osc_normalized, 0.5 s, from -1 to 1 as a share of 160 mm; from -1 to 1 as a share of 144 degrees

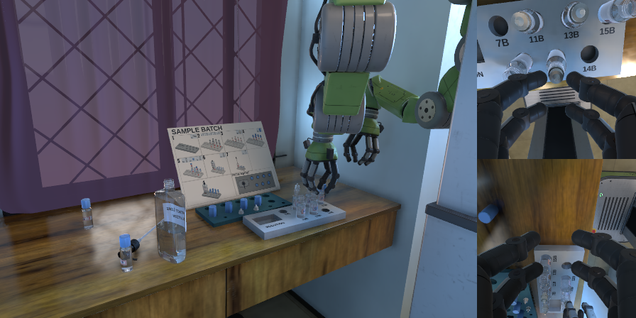R 418 -260 921, -2 21 -98, -100 -5 1, 30, tips 18 -23 146, 18 23 146, -18 23 147, -18 -23 147. L 366 -35 869, 1 0 -100, -13 -99 0, 18, tips 18 17 147, 18 -17 147, -18 -18 146, -18 18 146. Base. Camera -347 646 1206, 85 -47 -25, -48 -88 1

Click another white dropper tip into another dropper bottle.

[0.000, 0.000, 0.000, 0.000, 0.000, 0.000, 0.53, 0.000, 0.000, 0.000, 0.000, 0.000, 0.000, 0.000, 0.000, 0.000, 0.000, 0.000, 0.000, 0.001, 0.001, 0.006, 0.000, 0.000, 0.000, 1.00, 0.000, -0.057, -0.022, 0.000, 0.074, -0.028, 0.000, 0.071, -0.025, 0.000, -0.070, -0.025, 0.000, 0.000, 0.000]
